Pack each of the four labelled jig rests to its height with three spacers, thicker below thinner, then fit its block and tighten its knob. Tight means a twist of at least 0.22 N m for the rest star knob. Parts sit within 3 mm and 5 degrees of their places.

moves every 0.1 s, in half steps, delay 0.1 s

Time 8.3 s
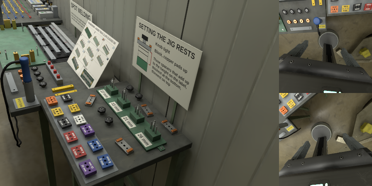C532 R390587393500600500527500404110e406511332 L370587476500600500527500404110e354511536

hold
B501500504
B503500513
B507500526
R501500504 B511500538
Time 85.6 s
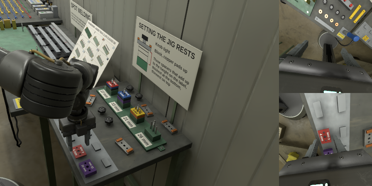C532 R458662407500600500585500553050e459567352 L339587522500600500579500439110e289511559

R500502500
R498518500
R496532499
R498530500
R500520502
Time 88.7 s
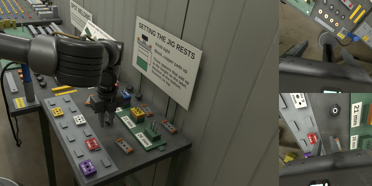C532 R479654429500600500584500553028e469563373 L339587522500600500579500439110e289511559

R463530460500506500500
R451536451500506500500
R458532457500504500500
R471522472502504500500
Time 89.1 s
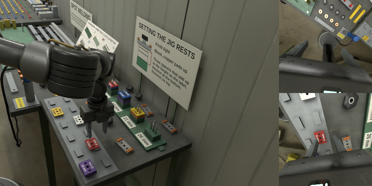C532 R470661419500600500586500550050e466566365 L339587522500600500579500439110e289511559

R486510487
hold
R500500500
hold
R500502500
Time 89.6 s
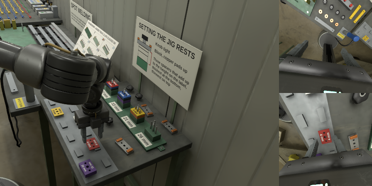C532 R468662418500600500587500549050e465566363 L339587522500600500579500439110e289511559

R500518500498498500500
R500532500
R500530500
R500520500
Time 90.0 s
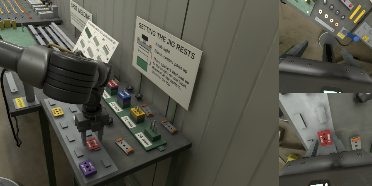C532 R468668418500600499587500550050e466568365 L339587522500600500579500439110e289511559

hold
hold
R498500500500498500478
R500500500
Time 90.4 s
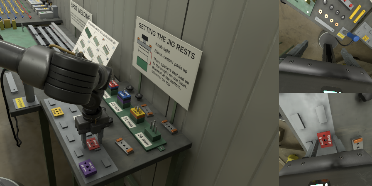C532 R468668418500600499586500551045e466568366 L339587522500600500579500439110e289511559

R500500500500500500500
hold
hold
hold
R502480502
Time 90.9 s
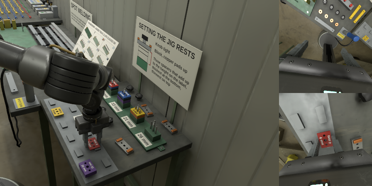C532 R468668418500600499586500551039e466568366 L339587522500600500579500439110e289511559

R507460507
R527444528
R547440548e517476538
R562450566500498500500e520474561
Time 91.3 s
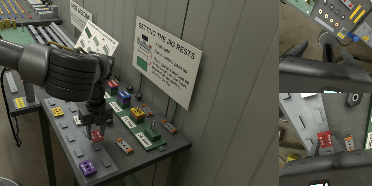C532 R476656425500600500586500551039e468565369 L338587522500600500579500439110e289511559

R571462574e524474572
R573470574500498500500
R572472576
R571474574500498498500
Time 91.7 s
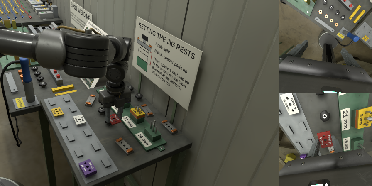C532 R490650440499600500585501552039e472560386 L339587522500600500579500439110e289511559

R571472574e507472593
R571476574500498498500e503474607
R571482572e497486605
R552502554500498498500e495500585
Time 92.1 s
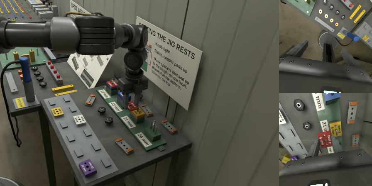C532 R505645456499600500585501553039e473556409 L339587522500600500579500439110e289511559

R532516531e495512556
R514512513e499512526
R504506501
hold
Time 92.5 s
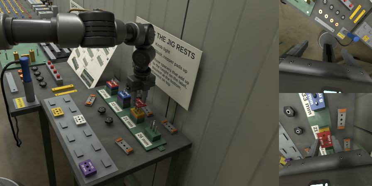C532 R510647460500600500584500554039e472557416 L339586522500600500579500439110e289510560

hold
R498502498
R499506496
R499512496
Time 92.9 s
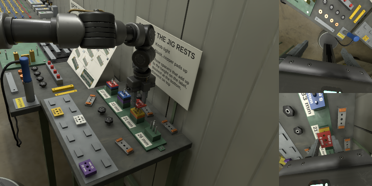C532 R510648460500600500584500554039e473558415 L339587522500600500579500439110e289511560

R498516498
R500520500
R500524500
R498526500
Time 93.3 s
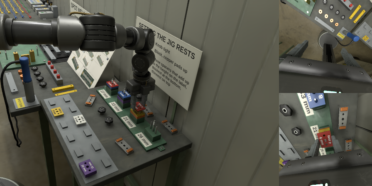C532 R510653459500600500584500554039e473561416 L339587522500600500579500439110e289511560

R498524500
R500518500
R500510498
R498504500
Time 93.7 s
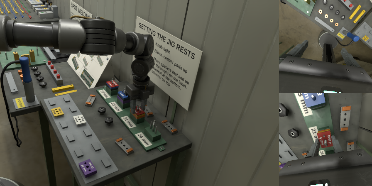C532 R510657460500600500584500554039e472563417 L339587522500600500579500439110e289511560

hold
hold
R500500500500500500500
hold
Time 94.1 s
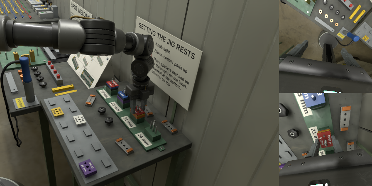C532 R510657460501600500584499554039e473563416 L339587522500600500579500439110e289511560

hold
hold
R500500500500500500514
R500500500500500500511
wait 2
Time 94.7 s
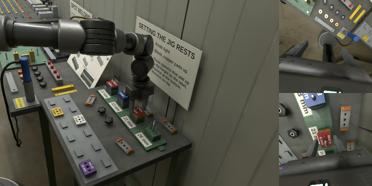C532 R510657460501600500584499554050e473563416 L339587522500600500579500439110e289511560

R500498500
R498484500500500502500
R498464498
R495440493498486500500
R491426484498468500500
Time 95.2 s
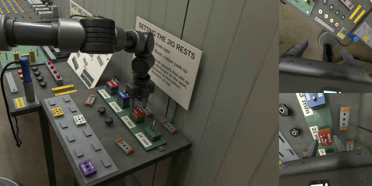C532 R509649459500600500582500557050e473559415 L339587522500600500579500439110e289511560

R478442459498440500500
R463474429496412497500
R458502414497398495500
R457518412498396498500e493494396
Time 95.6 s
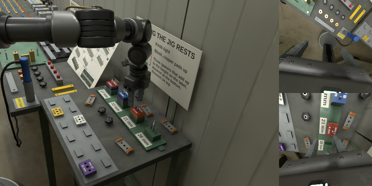C532 R504642448503600499544500590050e473553397 L338587522500600500579500439110e289511560

R455524411498394498500
R454524415501392496500
R452524417501392496500
R454524417503394496500
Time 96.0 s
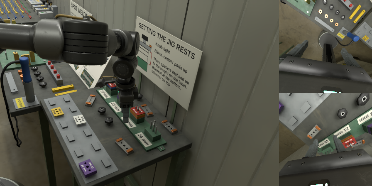C532 R494647429506600502465500594050e469556373 L339587522500600500579500439110e289511560

R454524415502394498500
R452526415502394498500
R452526415504392499500
R454524417504394499500
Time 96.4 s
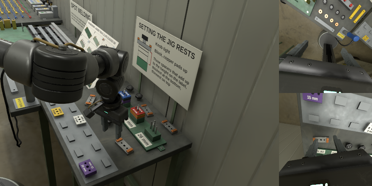C532 R483652410504600508408500539050e457565349 L339587522500600500579500439110e289511560

R450524414504394501500e442522425
R450524414504394501500
R461518431504414501500
R472514449502436502500e477494475
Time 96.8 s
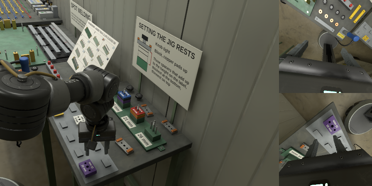C532 R473658392496599512407500462050e445569334 L339587522500600500579500439110e289510560

R485508472500464502500e492486490
Re496496497
hold
hold
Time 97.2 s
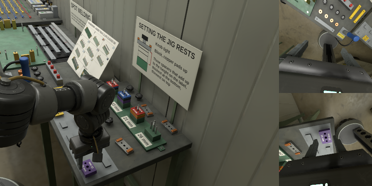C532 R470659387492599511418500443050e444568333 L339587522500600500579500439110e289510560

R494522501500502500500
R491542504500504500500
R495540505
R499526504
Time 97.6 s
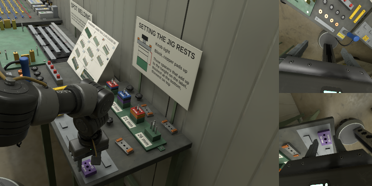C532 R469665387492599511417500444050e446568335 L338587522500600500579500439110e289511560

R498512502
R498502500
hold
R500498500500500500478
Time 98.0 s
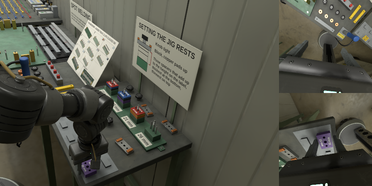C532 R469667387492599511417500444050e446568336 L339587522500600500579500439110e289511560

hold
hold
hold
hold
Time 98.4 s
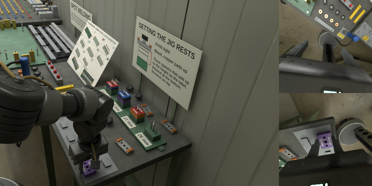C532 R469667388492599511417500444039e446568336 L339587522500600500579500439110e289511560

hold
R507480507500506500500
R517460516500520500500
R534454532500556500500
R552456545500592500500
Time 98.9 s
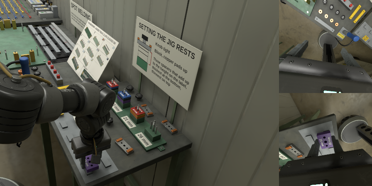C532 R475659393496599513404500472039e447567336 L338587522500600500579500439110e289511560

R565462554500608500500
R570470557500612500500
R570474557500612500500
R570476557500612498500
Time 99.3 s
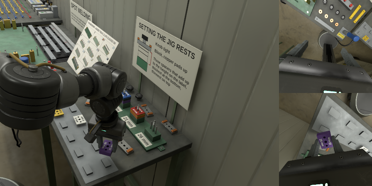C532 R488653403505599512410499544039e455565346 L339587522500600500579500439110e289511560

R570476557498614498500
R566476554498612500500
R566474554500614500500e546478593 Le500502500
R566476554500612498500
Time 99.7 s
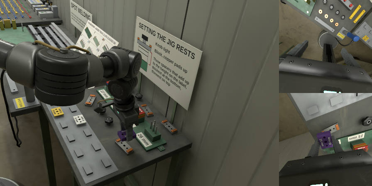C532 R503648415512599503475500597039e465562364 L339587522500600500579500439110e289511560

R568474555498612498500
R563478554498612500500e533482619
R562482556498614500500e525472636
R563486554498606500500e516484642
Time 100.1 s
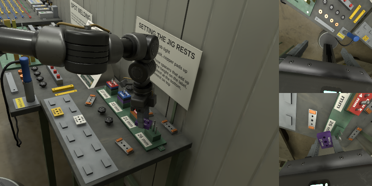C532 R520643429510599491565501576039e473557390 L339587522500600500579500439110e289511560

R552498545498578498500e507500618
R530516531500544498500
R514514513500518498500
R504504501
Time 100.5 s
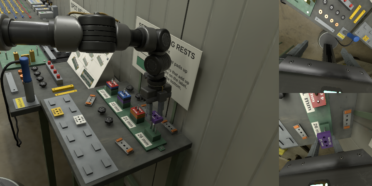C532 R526645435508599488584500554039e473559409 L339587522500600500579500439110e289511560

hold
R498498498500500500500
R500500500
R500504500
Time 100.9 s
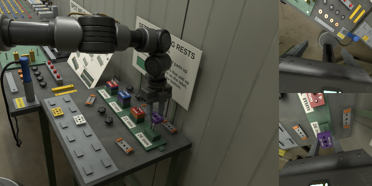C532 R526645434508599488585500553039e473559409 L339587522500600500579500439110e289511560

R498508498
R498510498
R500514498
R500522500
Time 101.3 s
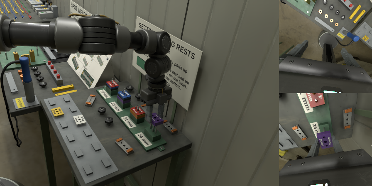C532 R526647434508599488584500554039e473560409 L339587522500600500579500439110e289511560

R500530500
R500534500
R500534500
R498532500
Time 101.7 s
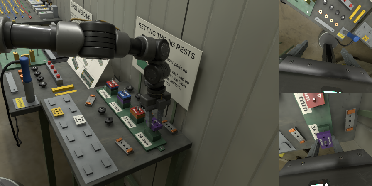C532 R526656434507599488584500554039e473565411 L339587522500600500579500439110e289511560

R500530500
R500522500
R500512500
hold
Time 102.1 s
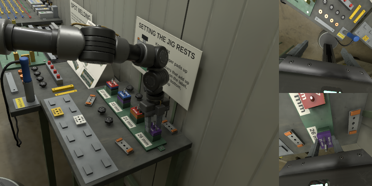C532 R526660434507599488584500554039e473568412 L339587522500600500579500439110e289511560

hold
R498500500500500500514
R498500500500500502511
hold
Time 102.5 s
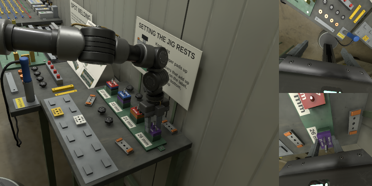C532 R526660434507599488584500553044e473568412 L339587522500600500579500439110e289511560

R500500500
R500496500
R500478502
R497456505
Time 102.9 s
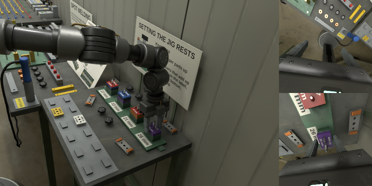C532 R526658434507599488584501553050e473567412 L339587522500600500579500439110e289511560

R490428510
R481412512
R452436517502502500500e500448459
R420470520504504503500e499456447
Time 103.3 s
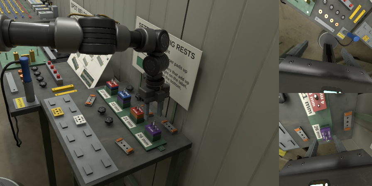C532 R518642438507599489585500553050e473556406 L339587522500600500579500439110e289511560

R402504519505504503500e498476449
R394524519505502505500
R390532518505502505500
R392536519505504505500
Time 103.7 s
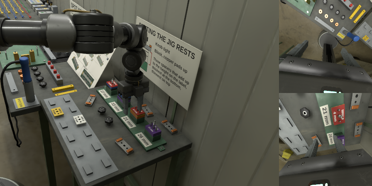C532 R495647442505600493586500551050e473555396 L339587522500600500579500439110e289511560

R392536521505504505500
R392536521505504505500e500516498
R392536519505502505500e500516508
R392534519505502505500e503518517
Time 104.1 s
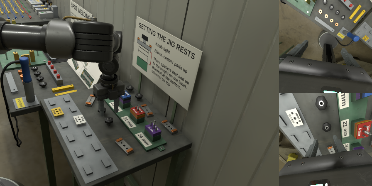C532 R475653446503600496587500549050e473558395 L339587522500600500579500439110e289511559

R392534519505504505500e503520525 Le507494506
R396536520505504503500e499520535
R416530513504502503500
R443516511
